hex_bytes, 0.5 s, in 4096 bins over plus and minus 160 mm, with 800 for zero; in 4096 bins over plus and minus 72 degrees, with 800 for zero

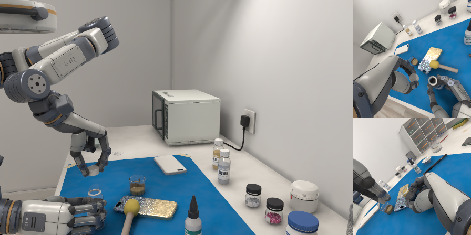R -175 314 541, 57 24 79, 82 -3 -58, 28, tips 16 25 124, 21 67 125, 4 68 125, -13 65 121, -28 64 109. L -188 252 589, 3 100 2, -68 3 -73, 18, tips 16 -30 124, 22 -63 125, 7 -63 124, -10 -43 56, -22 -42 51. Camera 370, 0 22 97, 100 0 0

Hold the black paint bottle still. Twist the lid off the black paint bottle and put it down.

8008007FF800800800DE58008008008008008008008008008008008008008008005956B0BA88098018B8F92800800800800800800800800800800800800800800800
